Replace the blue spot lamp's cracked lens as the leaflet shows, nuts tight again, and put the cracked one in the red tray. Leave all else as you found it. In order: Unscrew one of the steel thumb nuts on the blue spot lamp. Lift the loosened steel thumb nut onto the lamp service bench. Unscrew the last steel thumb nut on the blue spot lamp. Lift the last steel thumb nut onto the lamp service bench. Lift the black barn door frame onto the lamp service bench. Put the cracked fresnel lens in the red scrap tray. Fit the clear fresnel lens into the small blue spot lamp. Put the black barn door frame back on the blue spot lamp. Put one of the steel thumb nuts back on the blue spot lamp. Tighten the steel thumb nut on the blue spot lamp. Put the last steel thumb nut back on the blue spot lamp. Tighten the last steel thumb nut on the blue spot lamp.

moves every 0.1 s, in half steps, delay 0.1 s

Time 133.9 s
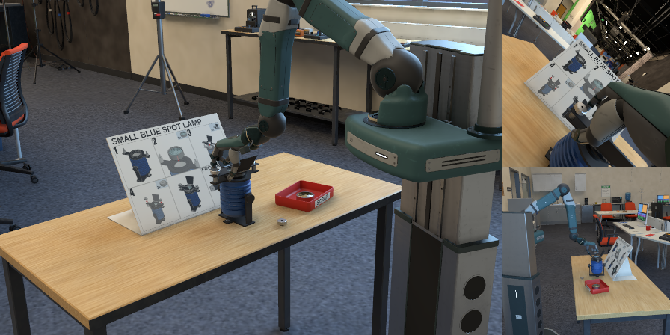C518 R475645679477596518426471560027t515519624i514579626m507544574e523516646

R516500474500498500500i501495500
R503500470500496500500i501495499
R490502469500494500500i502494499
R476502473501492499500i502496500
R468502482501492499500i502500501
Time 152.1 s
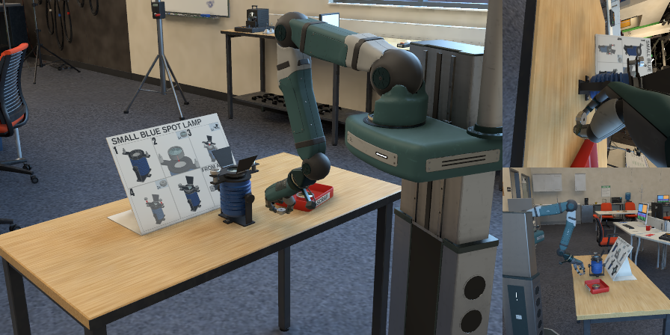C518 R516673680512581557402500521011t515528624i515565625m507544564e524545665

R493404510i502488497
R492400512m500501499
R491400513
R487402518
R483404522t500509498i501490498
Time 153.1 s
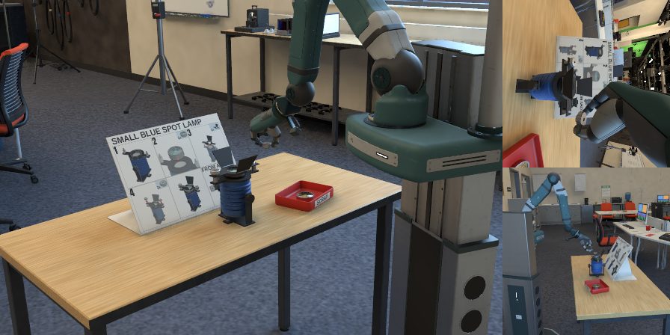C518 R505627694512581558402500521012t515527624i515565625m507545564e543497643

R454552556t501506499i501494498
R469558537t501507499i501493498
R482548519501500501500t500509498i501492498m500500499
R493528507t501510498i502491498m500501499
Rt500508498i501492498m500501498
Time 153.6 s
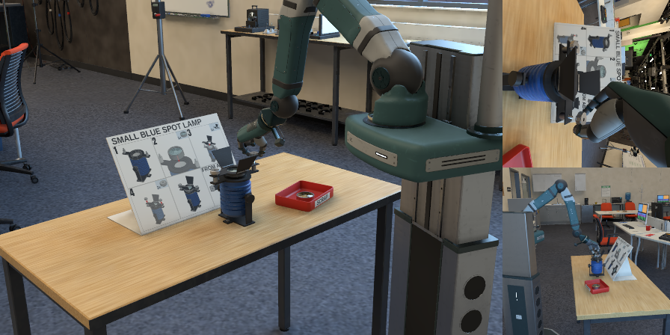C518 R496640705513581557402500521011t515528624i515564625m507544564e535510652

Rt500505499i501495499m500501500
Rm500500501
hold
R499504501m500499502
R499506501
R500506500
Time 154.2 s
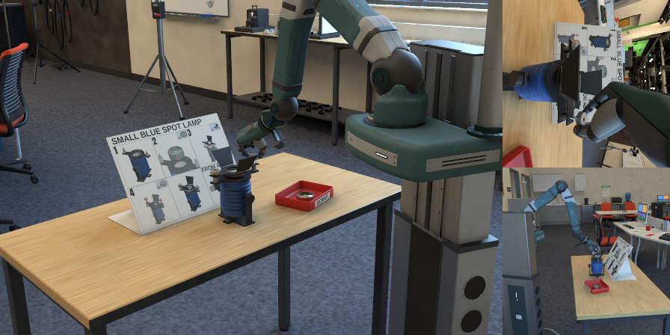C518 R496640705512581558402500521012t515528624i515565625m507545565e535511653

R500504500
R500504500
R500504500
R500506500
R500506500
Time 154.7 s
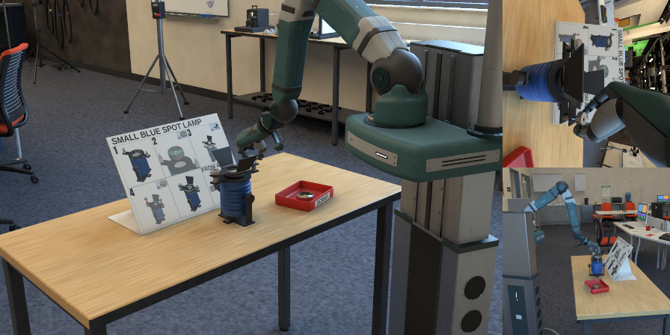C518 R496641705512581558402500521012t515528624i515565625m507544566e534512653

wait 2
Rt501506499
Rt501505499
hold
R500500497t501507498
R500502500496504502500t501506499i500496499
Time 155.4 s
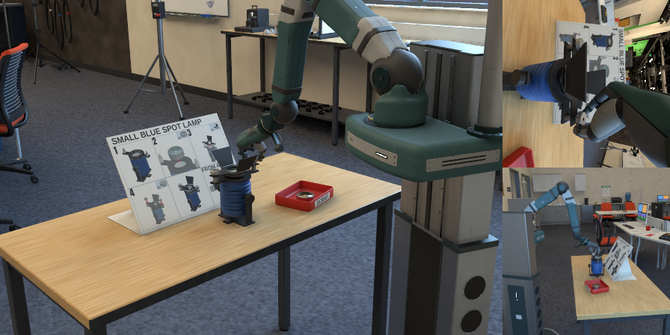C518 R496642705512581558402500521012t515527624i516564625m507544566e534512654

R500498503473524508500i500495499
R500494503450548516500t502507498i501494498m500500499
R502494507442568528500t503509498i501493498m500501498
R503496508442582537500t503510498i501491498
R505496507448590545500i502490497
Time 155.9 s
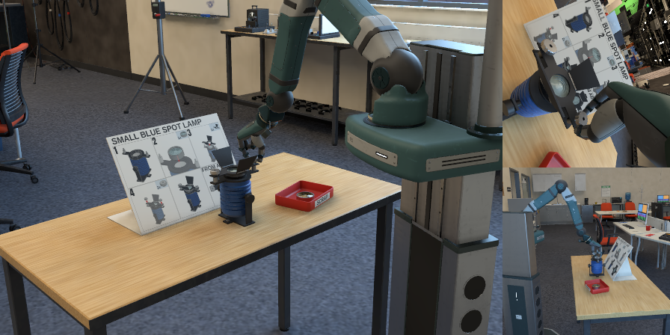C518 R497642705513597521418498557011t513528624i515564625m507545564e537510653

R507498507457594553500t505511497i502489497
R509500502467590560500m500500499
R511502499476584565500
R510504498486574569500
R508504497494558563500t505508499i501491498
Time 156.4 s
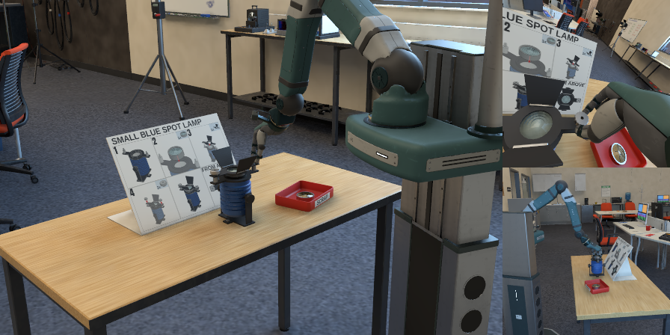C518 R497642705457590497492499600011t512528624i515565625m507545563e539512658

R504502498500532538500t502503500i501497500
R500500500505504510500t500499500i500501500
R496500499519478482500t500497500i500503500
R493500496532458465500t500495500i500505500
R493502493539448454500t501491500i500508499m500499505
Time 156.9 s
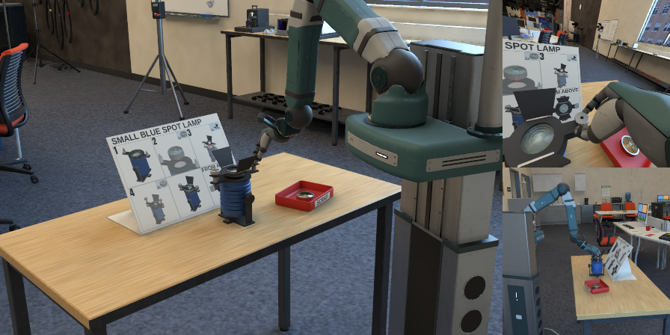C518 R497643705454588506489487599016t512525624i515568626m507545563e538515659

R492504490542444451500t502494500i500508499m499499506
R492504490542448454500t503496500i500504500m499500506
R492504490535456462500m499500506
R494502495522474476500m500500505
R497500497i500499500m500499504
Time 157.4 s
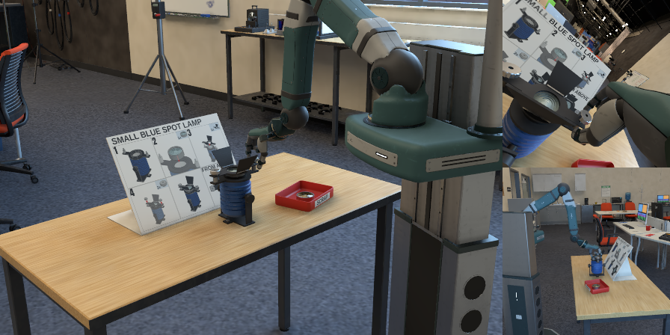C518 R497644704482596522445471578025t515519624i515575626m506544571e536515658

Rm500500502
R499500499500500500500
Rm500500501
R500500500
R507500498
R514500499500502500500
R520498502500504500500
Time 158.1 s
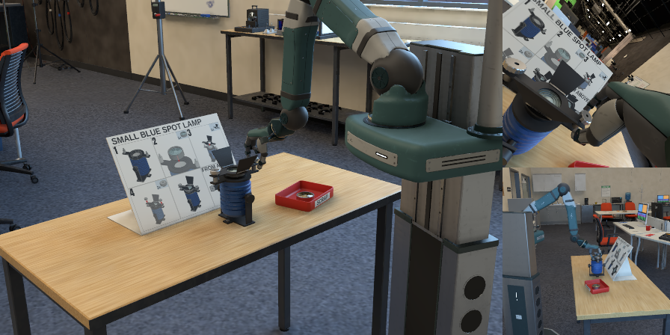C518 R497644703483596524443471577025t515519624i515575625m506543574e536515658

R523500502500504500500
R525500496500504500500
R526500486500504500500i500497499
R520500478
R513500471500498500500i501495499
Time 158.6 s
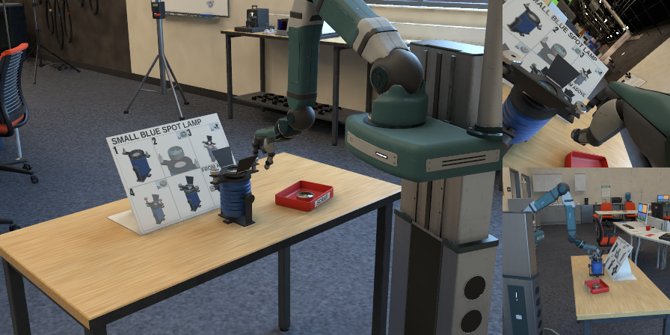C518 R504644702483596524446470579026t515519624i514577625m506543574e538514659

R500500470500496500500
R487500472500494500500i502494500
R474500479500492500500
R465500487500492500500
R467502500500494500500i501502501
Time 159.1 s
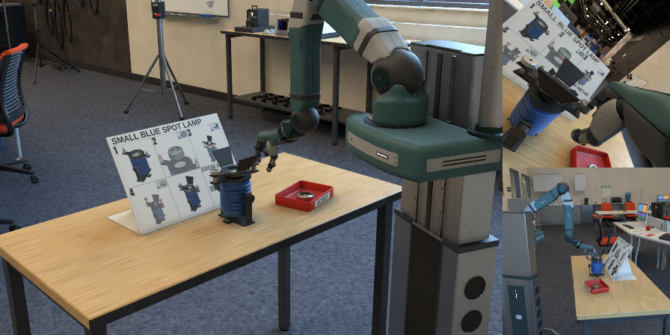C518 R502644696482596524443470577022t515519624i516569624m506543574e536514657

R469502513i500505501
R476500524i500507501
R486500530i499509502
R500500533500504500500i498510502
R513500531500506500500i498509501
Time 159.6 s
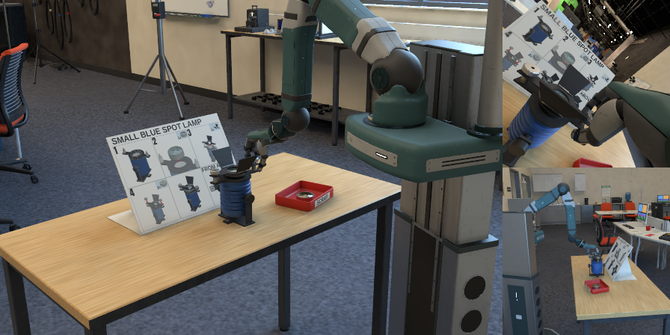C518 R496644700482596524441470575023t515519624i517572626m506543574e535515657

R522500520500506500500i497505500
R527498512500506500500i498501499
R527498500500506500500i499497499
R526500489i500496499
R519500479i501496500
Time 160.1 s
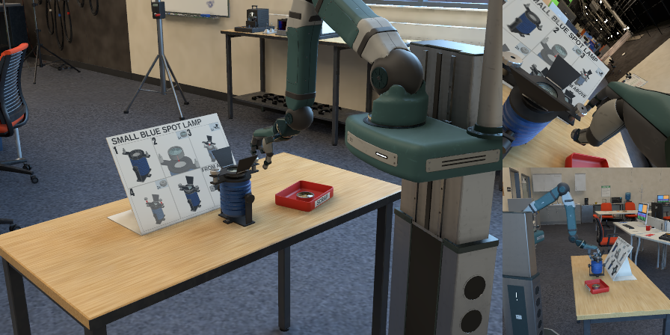C518 R503644703483596524446471579027t515519624i514578625m506543574e538515659

R512500473500498500500
R499500472500496500500i501496500
R487502472500494500500i502494499
R473502476500492500500
R462502482500490497500i502496500
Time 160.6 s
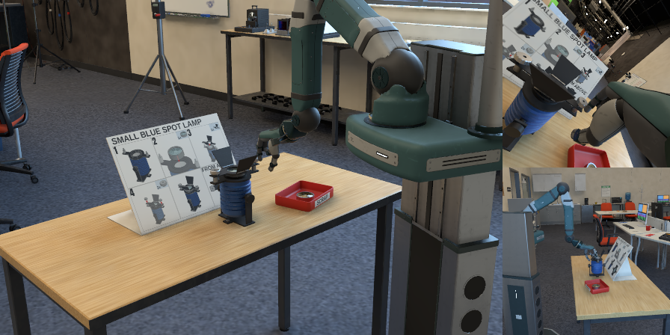C518 R505644697482595524445470578024t515519624i514572625m506543574e537514657

R460502499i502501501
R467500513500496500500
R477500522i500506501
R486500528500502500500i499508501
R499500531500504500500i498510501
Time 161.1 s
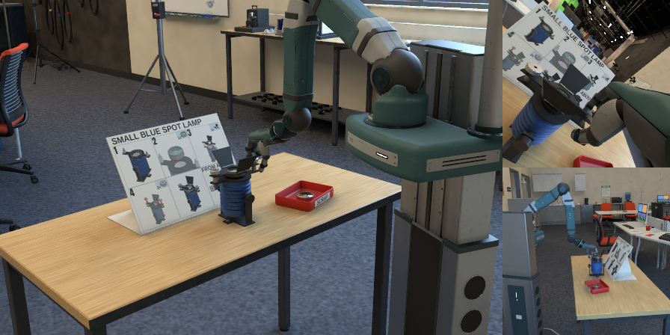C518 R497644697482596523441471575021t515519624i517567624m506543574e535515656

R511500532500506500500i498509501
R524500524500508500500i498506501
R529500510500508500500i498502500
R528500499i499498500
R526500489500504500500i500496499
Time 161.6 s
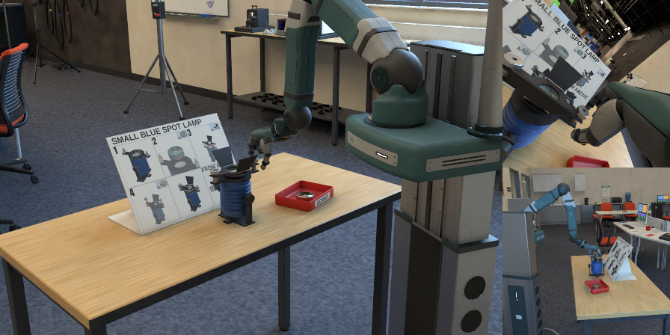C518 R501644703483596524445471578027t515519624i515579626m506543574e538515659

R519500479
R512500473500498500500i501495499
R499500469501496499500
R487500469500494500500i501495500
R475500477500492500500i502496500
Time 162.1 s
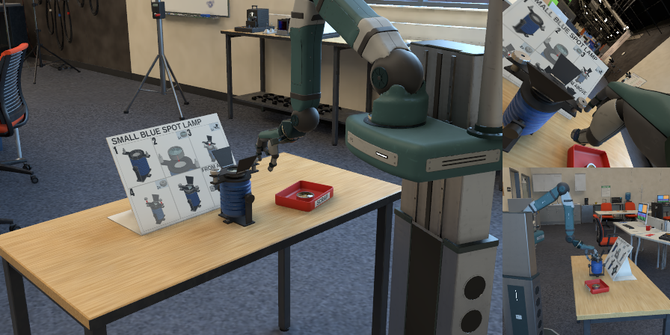C518 R505644698483596524445471578025t515519624i514574625m506543574e537514658

R465502487501492499500i502499501
R466502502500494500500i501502501
R469500513500496500500
R476500524i500506501
R484500532500502500500i499509501
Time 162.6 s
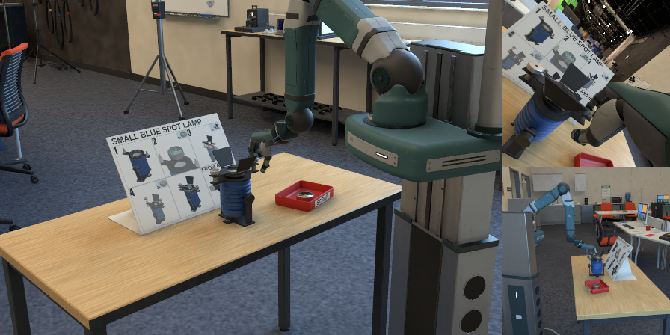C518 R499644696482596523441471575021t515519624i517566625m506543574e535515656

R499500534500504500500i498511501
R510500531500506500500i498511501
R509500522i497506500
R499498513i498501500
Ri499497500
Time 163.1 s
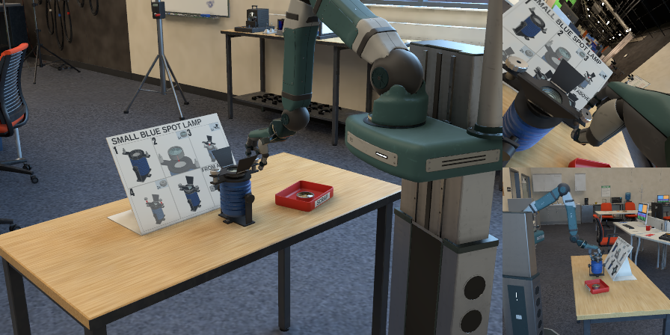C518 R498644704483596523443471577027t515519624i515579626m506543574e536516658

Ri500496500
R500500500
hold
hold
hold
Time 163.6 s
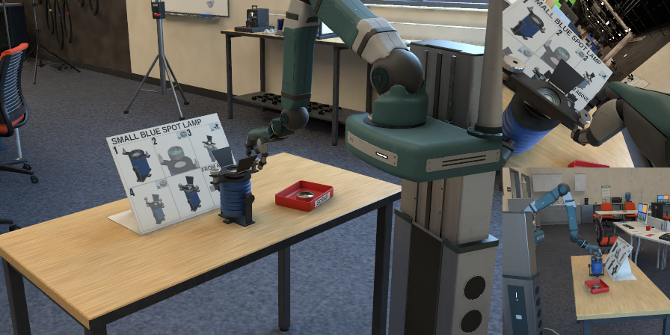C518 R497644704483596524443471577026t515519624i514576626m506543574e536516658

R504500498
R511500497500502500500
R517500499
R521500500500504500500
R525500496500504500500i501497499
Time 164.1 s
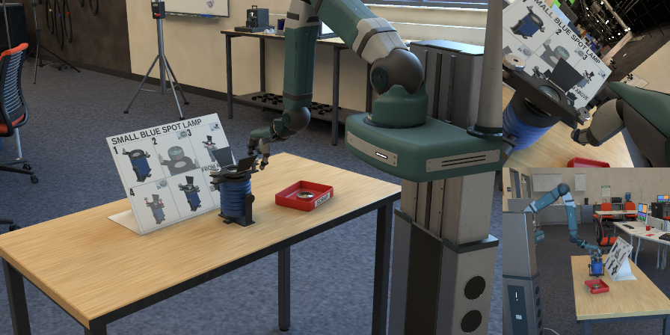C518 R500644704483596524444471578026t515519624i514576626m506543574e537515659

R526500486500504500500
R520500478
R512500473500498500500i501495499
R500500470500496500500i501494500
R487500469500494500500i501494500
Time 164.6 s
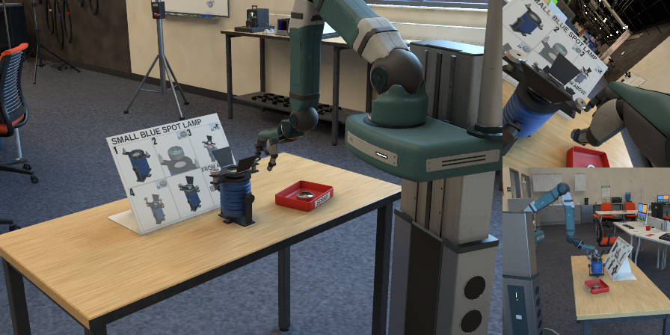C518 R505644700483596524446471579026t515519624i514577625m506543574e538515659

R473502476500492500500i502495500
R463504485501490499500i502498500
R463504499
R468502511499496499500i501503501
R477500522i500506501
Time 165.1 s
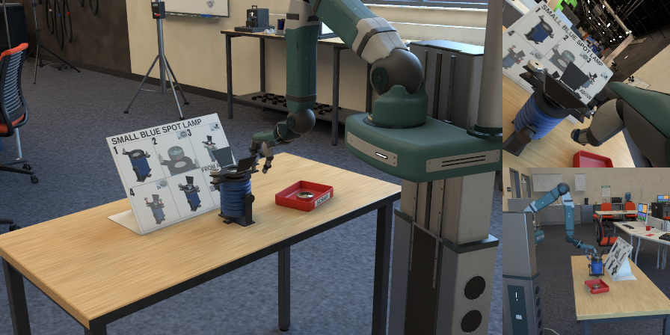C518 R500644696482595524442470575021t515519624i516567624m506543574e535515657

R486500530500502500500i499509502
R497500533500504500500i498510501
R511500532500506500500i498511501
R525500523500506500500i498506500
R529500510500506500500i498502500
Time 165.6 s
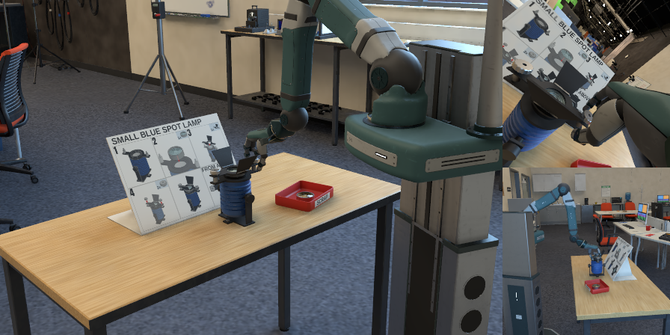C518 R497645702483596523442471577026t515519624i516577626m506543574e536516658

R528498499501506501500i499498500
R526500489i500496500
R519500479
R512500473499498499500i501495499
R499500469499496499500
